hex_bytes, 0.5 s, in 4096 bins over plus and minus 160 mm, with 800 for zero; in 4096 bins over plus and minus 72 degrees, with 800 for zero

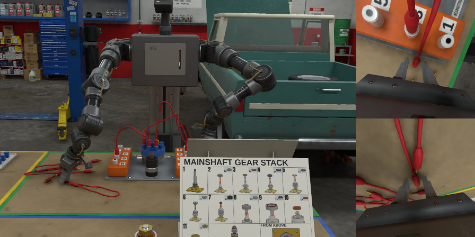R -477 679 1461, -41 91 11, -26 0 -97, 34. L 117 658 1714, -32 95 -3, -11 0 99, 34. Base. Camera 697, 1 26 96, 100 -2 0

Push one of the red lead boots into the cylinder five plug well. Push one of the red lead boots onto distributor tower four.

80A8037FE8047F27FDFF07EE7FD824800800800FFE800800800
